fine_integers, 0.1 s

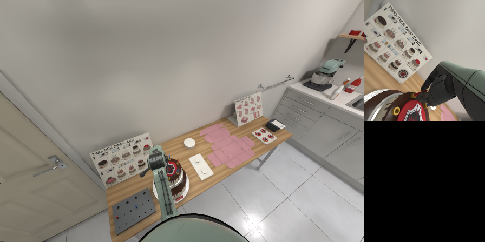R 523 257 1068, 21 -15 -96, 75 66 6, 0, tips 20 45 150, 22 70 151, 8 53 81, -13 50 72. Base. Head 13 42. Camera 112 19 1816, 72 17 -67, 22 -97 0
52326,25736,106824,12004,26177,-740,0,1963,4491,14956,2153,7020,15081,828,5296,8116,-1328,4981,7239,0,0,0,2243,7338

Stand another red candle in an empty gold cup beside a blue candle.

52310,25726,106857,12004,26176,-739,538,1963,3691,14856,2053,7620,14981,828,5296,8316,-1328,4881,7439,-14,-2,-1,2233,7342
